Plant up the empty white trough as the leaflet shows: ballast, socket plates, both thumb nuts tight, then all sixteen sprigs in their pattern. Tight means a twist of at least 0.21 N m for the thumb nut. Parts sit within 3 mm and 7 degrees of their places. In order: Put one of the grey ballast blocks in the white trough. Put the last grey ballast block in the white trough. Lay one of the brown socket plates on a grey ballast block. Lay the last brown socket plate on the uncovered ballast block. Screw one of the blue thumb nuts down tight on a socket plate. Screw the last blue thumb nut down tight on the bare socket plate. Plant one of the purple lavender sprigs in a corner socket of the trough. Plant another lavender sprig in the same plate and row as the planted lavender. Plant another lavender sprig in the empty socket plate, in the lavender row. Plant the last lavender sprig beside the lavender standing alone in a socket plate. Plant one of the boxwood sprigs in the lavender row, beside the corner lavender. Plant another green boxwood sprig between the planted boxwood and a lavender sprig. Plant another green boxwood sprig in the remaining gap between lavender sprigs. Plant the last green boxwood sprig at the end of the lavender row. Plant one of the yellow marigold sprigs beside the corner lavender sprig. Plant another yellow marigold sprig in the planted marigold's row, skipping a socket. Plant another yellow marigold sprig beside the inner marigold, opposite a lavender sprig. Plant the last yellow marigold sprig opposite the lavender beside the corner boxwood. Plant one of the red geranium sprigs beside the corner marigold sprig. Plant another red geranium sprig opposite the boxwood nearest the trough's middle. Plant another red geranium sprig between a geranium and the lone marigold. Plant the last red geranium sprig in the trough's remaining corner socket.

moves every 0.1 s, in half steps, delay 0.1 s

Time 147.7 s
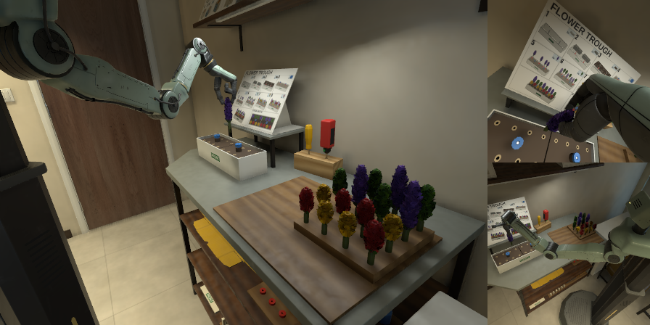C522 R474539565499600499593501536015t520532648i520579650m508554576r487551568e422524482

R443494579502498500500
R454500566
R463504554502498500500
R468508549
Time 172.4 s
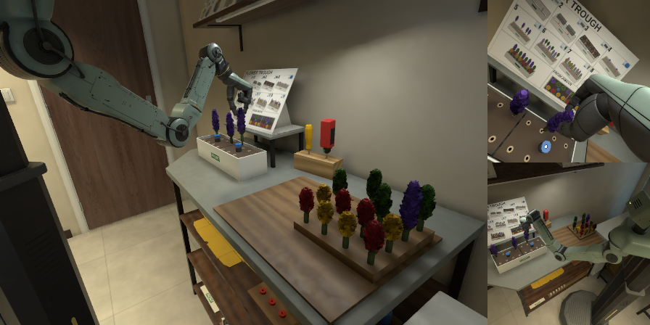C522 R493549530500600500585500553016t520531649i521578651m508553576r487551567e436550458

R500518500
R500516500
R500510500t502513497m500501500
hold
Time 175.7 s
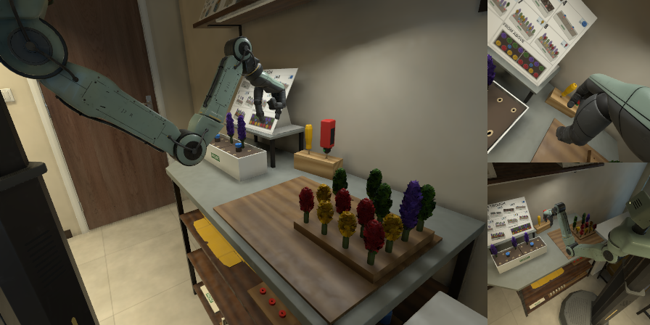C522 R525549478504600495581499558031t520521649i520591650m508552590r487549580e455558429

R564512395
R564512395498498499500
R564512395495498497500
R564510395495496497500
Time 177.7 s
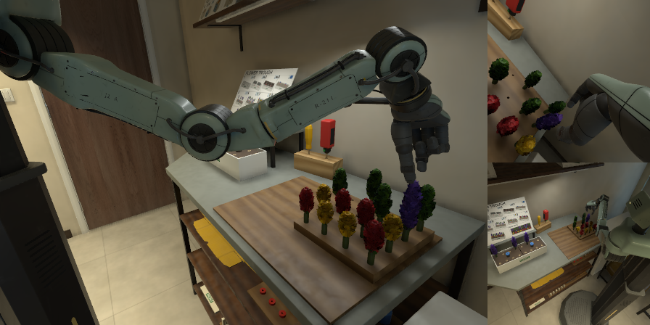C522 R589560372513598485575500567031t520521649i520591650m508552590r487549580e482532373

hold
hold
hold
R499518502500498500500t500503500i500497500
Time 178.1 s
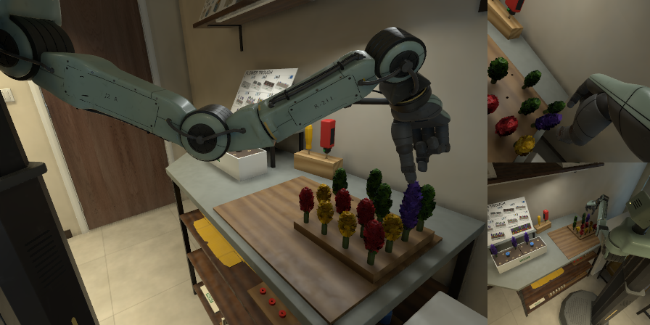C522 R589560373514598485575500567031t520521649i520591650m508552590r487549580e482532373

R499534502t500505500i500495500
R498542500i500495500
R500538500t500504500i500495500
R500528500t499503500i500495500
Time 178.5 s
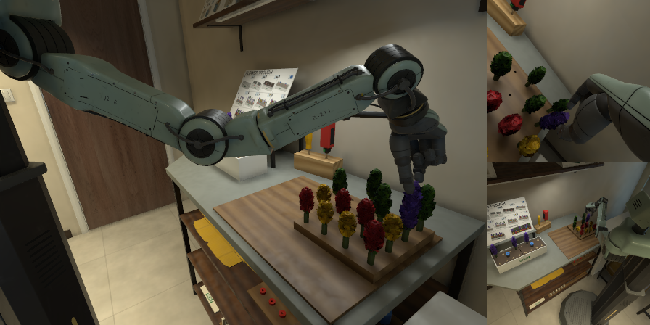C522 R589568373514598485574500567024t520526649i520585650m508552590r487549580e480535374

R498518500t499503500i500495500
R498508500t499504500i500495500
Rt500504500i500495500
Rt500504500i500495500
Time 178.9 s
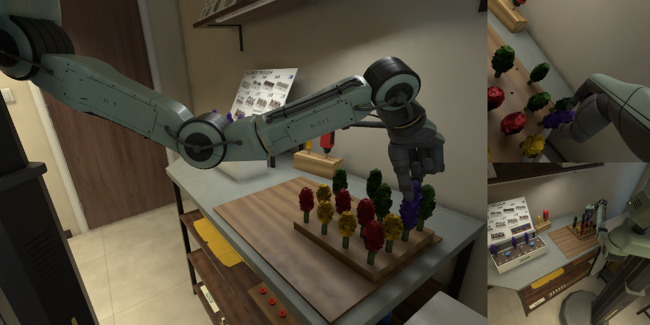C522 R588571373514598485574500567018t519530649i520580650m508552590r487549580e480536374

Rt501502499i501497499
R500500500t501507499i501492498m500500497r500500498
Rt501512497i502488496m500499496r500500496
R500494500t501513497m500500496
R500474500t501514497i502488497m500500496r500500496
R500448500m500500496r500500497
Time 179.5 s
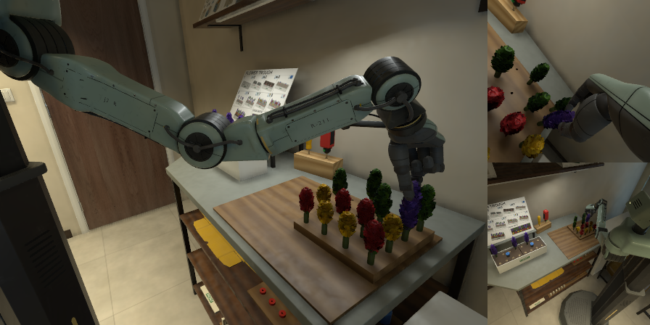C522 R588570373514598485574500567015t520531648i521578650m508552585r487549576e480535374

R498430500t501513497m500500496r500500497
R498418500i502487497m500500496r500501497
R497400505
R493384512500500500500m500500496r500501497
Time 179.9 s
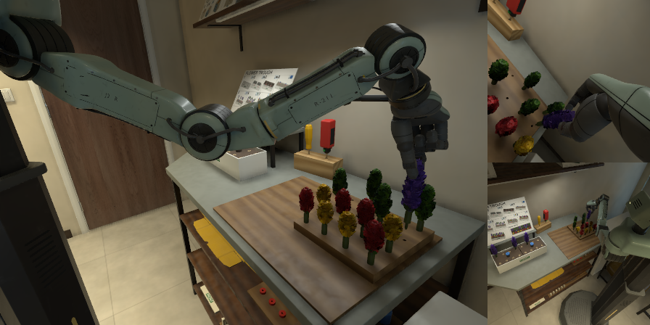C522 R588556373514598485574500567015t520531648i521579650m508552581r487549572e483531373

R485380524500498498500
R474386539m500501497r500501497
R461404561500498498500
R451424581500498498500
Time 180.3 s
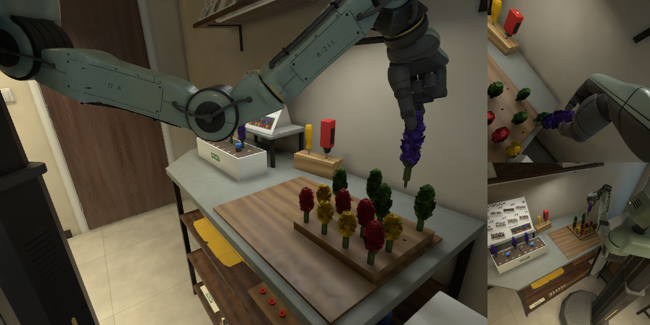C522 R584527380516597485573498568015t520531648i521579650m508553576r487551568e487522377

R442452596500498498500
R438474603501496498500
R434496606501496496500
R433508606501496496500
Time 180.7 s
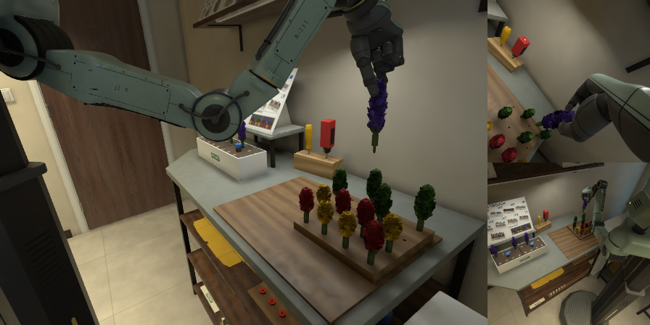C522 R573518398520597485572496569015t520531648i521579650m508553576r487551568e486526386

R433518608501496498500
R433520608503496497500
R435522608503496497500
R433522606503496497500
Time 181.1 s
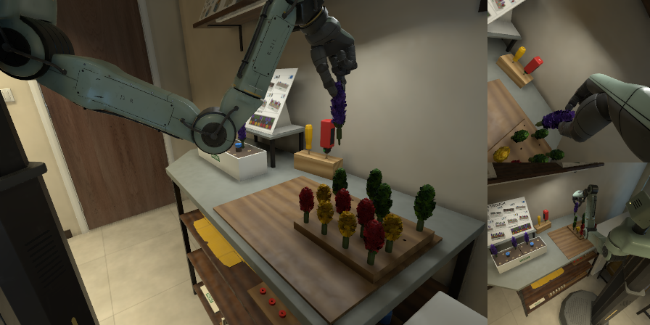C522 R557521425525596487570491571015t520531648i521579650m508553576r487551568e478541404

R433520606503496497500
R434518606504496499500
R436518605502496500500
R436520603502496500500
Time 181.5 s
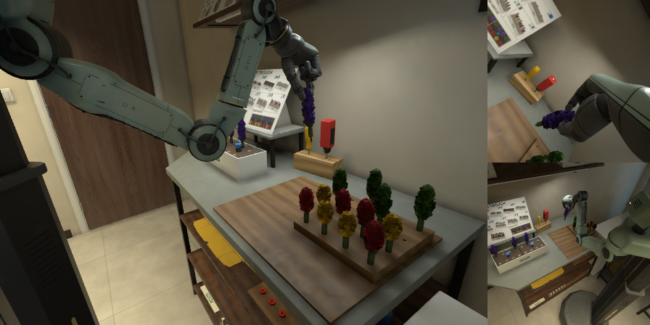C522 R542525449528596490567488573015t520531648i521579650m508553576r487551568e469549418

R434520604502494501500
R434518606503494503500
R436518605501496506500
R436518605501496506500
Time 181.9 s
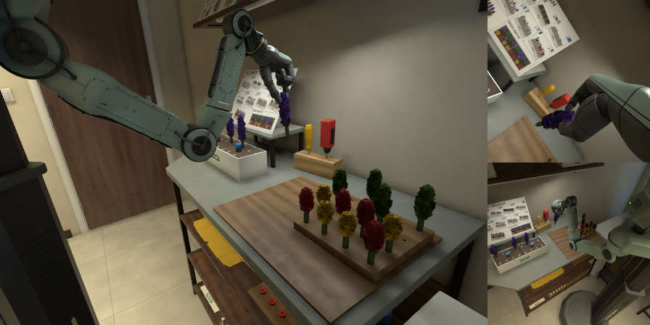C522 R530529470527596492565487575015t520531648i521579650m508553576r487551568e461552429

R436518605501496504500
R436520605499496504500
R436522603497496507500
R436524603497496507500
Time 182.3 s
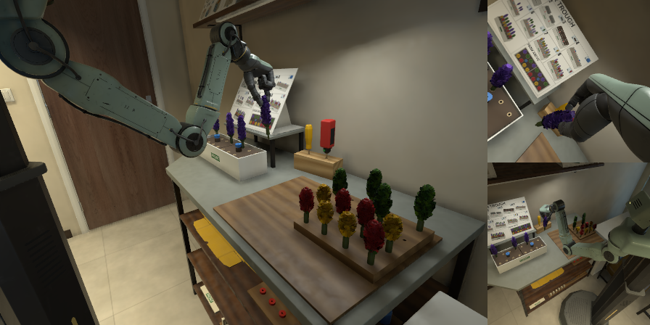C522 R515534494524597493564490577015t520531648i521579650m508553576r487551568e451553442

R441530600497496505500
R447536589497496505500
R464542558495498505500
R484544528493498506500
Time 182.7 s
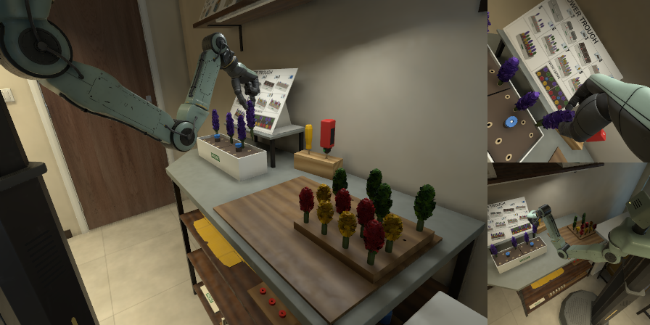C522 R501542517519598489562497579015t520531648i521579650m508553576r487551568e441552454

R496528509497498505500
hold
hold
hold
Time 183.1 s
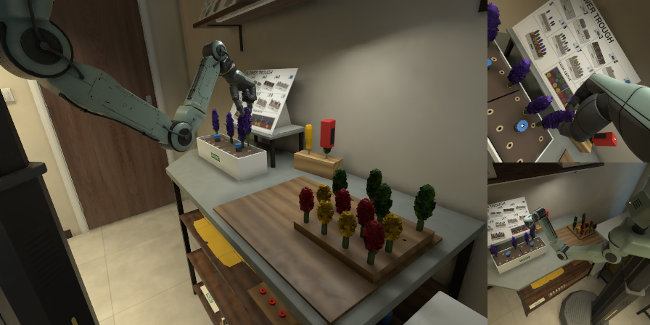C522 R500546519516598487561500579015t520531648i521579650m508553576r487551568e440552453

R500510502
R505520503
R504522501
R502518500
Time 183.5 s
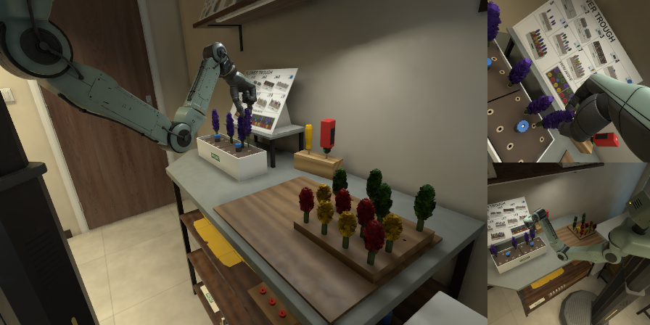C522 R500549520516598487561500579015t520531648i521579650m508553576r487551568e439553453

R498518499
R498516499
R500510500
Rt502512497m500501500r500501499
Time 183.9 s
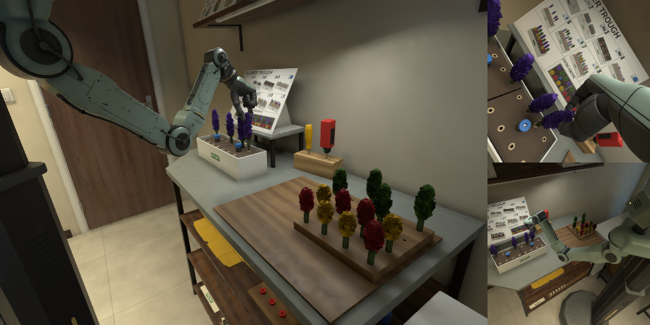C522 R500553520516598487561500579015t520531648i521579650m508553576r487551568e438556451

hold
hold
R500510500
R500520500
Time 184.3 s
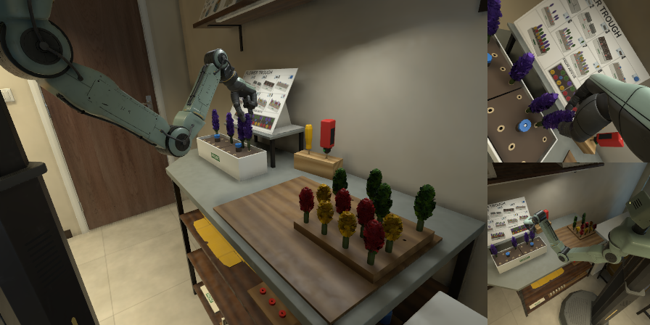C522 R500553520516598487561500579016t520531648i521578650m508554576r487552567e438556451

R500518500
R500512500
R500506500
hold
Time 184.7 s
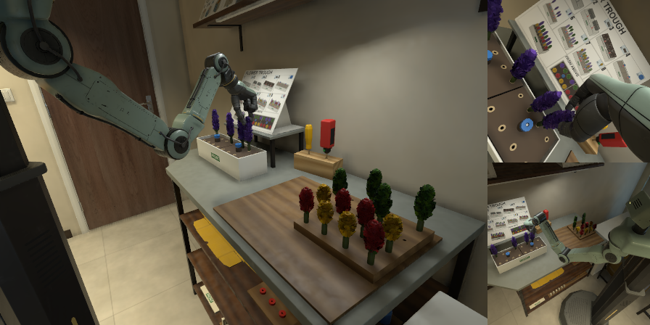C522 R500557520516598487561500579016t520531648i521578650m508554576r487552567e437557450

hold
R500500500t501509498i501490497
R500498500t500503499i500497499
Rt500499500i500501500
hold
Ri500501500
R500494500t500499500
R500472500t500497500i500503500
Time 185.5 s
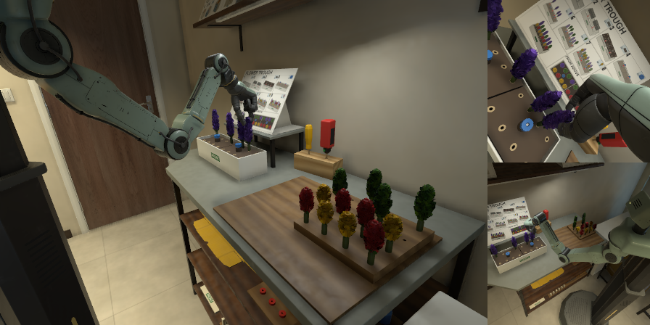C522 R500557520516598487561500579019t520530648i521581650m508554576r487552567e437557450

R503454493500502500500t500493500i499508500m500499504r500499504
R522470462500504502500t500491500i499510500m500499507r500497507
R543496428503506503500i499508500m500500507r500497509
R558512406503508503500t499497500m500500507r500498507
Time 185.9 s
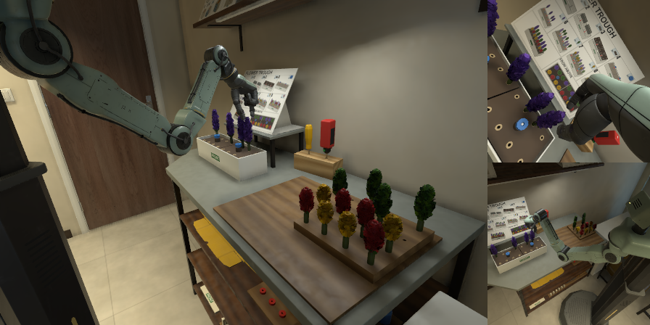C522 R502550516516598487562500578028t520523648i520588650m508553580r487550571e440555450

R563516399503510503500m500499506r500500505
R562516397503510505500m500499505r500500503
R560518398503510505500
R562518397505510503500r500500501
